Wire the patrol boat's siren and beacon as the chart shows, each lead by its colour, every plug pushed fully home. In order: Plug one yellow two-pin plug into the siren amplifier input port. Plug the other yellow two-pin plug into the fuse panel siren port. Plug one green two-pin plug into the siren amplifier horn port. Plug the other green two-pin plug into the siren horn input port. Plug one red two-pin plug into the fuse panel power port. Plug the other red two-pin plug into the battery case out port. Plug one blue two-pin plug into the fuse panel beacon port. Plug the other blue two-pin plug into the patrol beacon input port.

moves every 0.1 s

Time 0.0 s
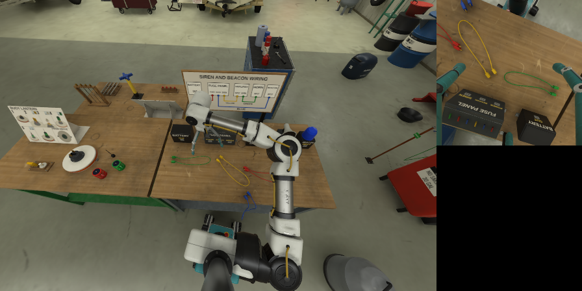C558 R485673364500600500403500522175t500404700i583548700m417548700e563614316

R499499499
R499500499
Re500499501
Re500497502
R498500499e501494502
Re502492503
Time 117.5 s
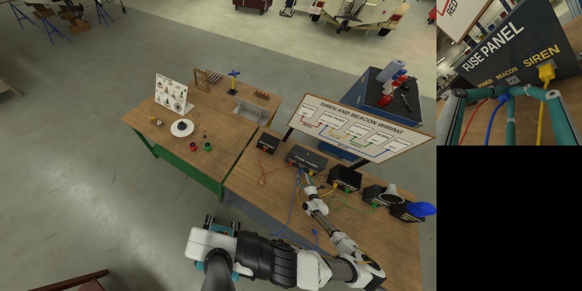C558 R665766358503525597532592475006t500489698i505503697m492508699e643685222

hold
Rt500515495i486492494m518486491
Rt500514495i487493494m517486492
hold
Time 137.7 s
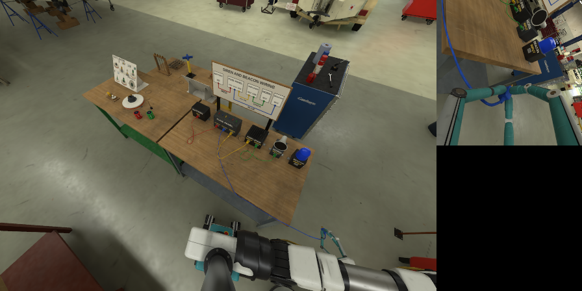C557 R660750257502547588587456522009t500487699i507503697m489506699e644626217

hold
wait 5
R498497509500501503500
R496495520501503508500
R495495533502506515500
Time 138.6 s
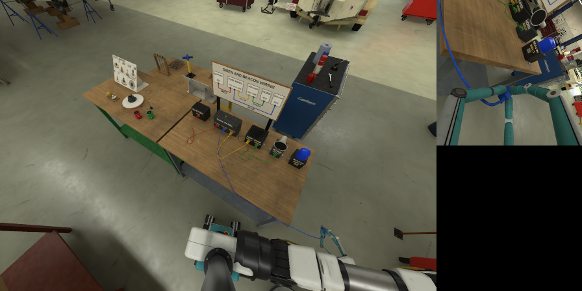C557 R660749259501547588588458521009t500488699i507503697m489506699e643626217

R493496542503509521500
R493498552504511527500
R491500558504513531500
R490502563505514533500
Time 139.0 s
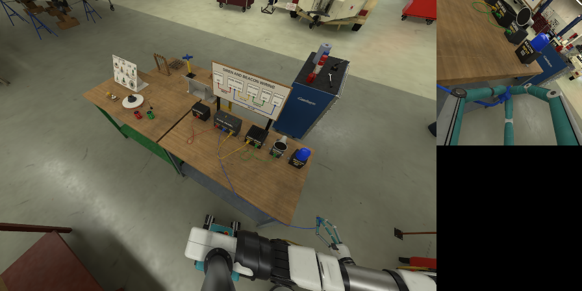C557 R658749274499543590598483509009t500488698i507503697m489506699e643625217

R490503565505514534500
R490505566505514534500
R491505567505514534500
R491507569505514534500
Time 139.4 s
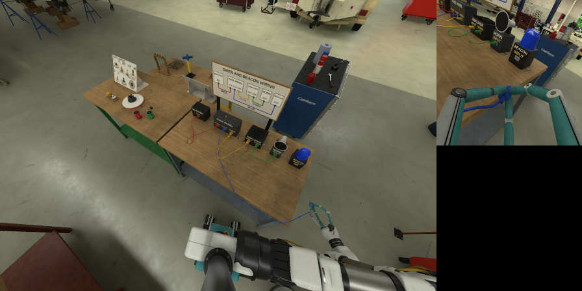C557 R655750296498537593598521494009t500488698i507503697m489506699e645631215

R492507570505514534500t499517494i492495497m518482490
R492509571504514534500t499519493i489493496m521480489
R493510572504514534500t499521492i487491494m523479487
R493512574504514534500t499521492
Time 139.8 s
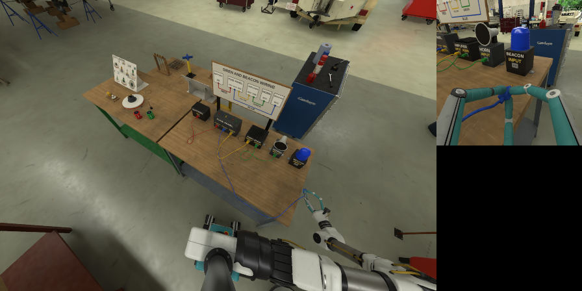C557 R653753318499532595581556482008t500488698i506503697m489505699e647644214

R494514576505514534500t499520492i488492494
R496517578505514533500t499519493m522479488
R498519578504513532500t499519493i488492495
R501520572503511526500t499520492m522479487
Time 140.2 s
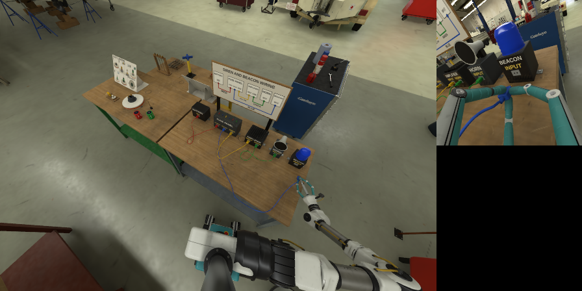C557 R653758343502526596551582476008t500488698i506503697m489505699e647666216

R503520563502509520500t499520492i489492495
R504517548501506512500t499519493
R504513535t499519493
R502508520t499519493i489493495
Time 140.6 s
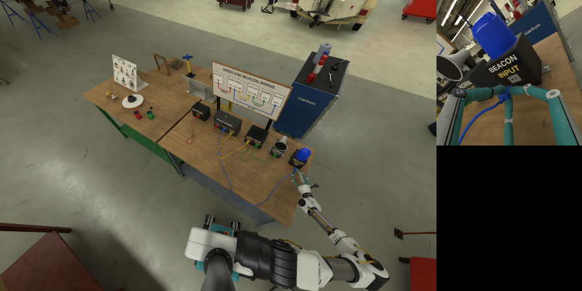C558 R655765361505525597534591475008t500488698i506503697m489505699e644684223

Rt499513495i496497498m515484492
Rt499513495
Rt499516494m516484491
Rt499516494
hold
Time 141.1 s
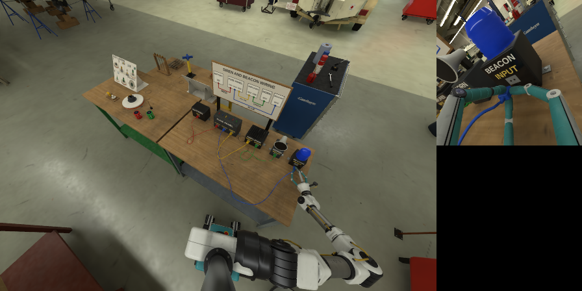C558 R655766363505526597533591474009t500488698i507503697m489506699e643686224

R499497500
R500497500500501498500
R500497501500502497500
R500498501500502497500
R500498502500502496500
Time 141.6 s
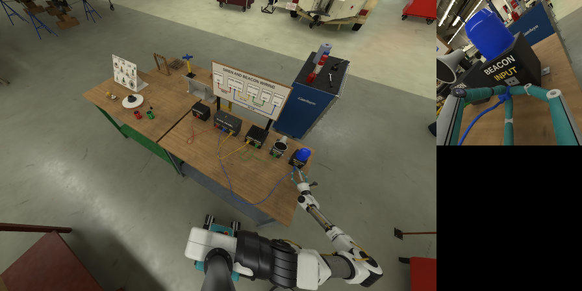C558 R656766364508525596535590474009t500488698i507503697m489506699e643686224

R501498501500502496500
R501498501500502496500t499515495
R500498501500502496500
R500498502500502497500
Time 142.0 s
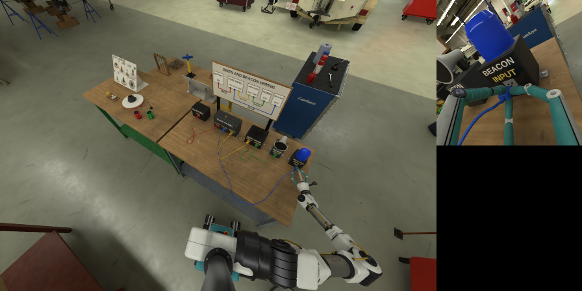C558 R657766364511525596539588473009t500488698i507503697m489506699e643687225

R500498504
R501499505
R500500507
R500501507
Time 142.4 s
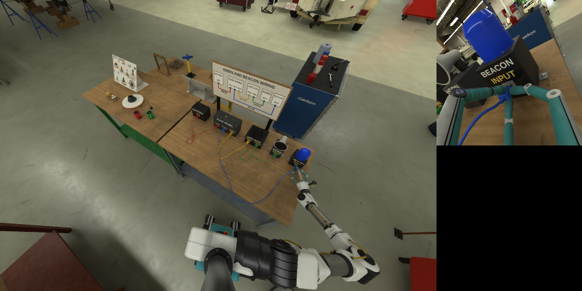C558 R658766366512525596539588472009t500488698i507503697m489506699e642688226

R500501506
R501501505
R502502504
R502501505t499517494i492495497m519482490
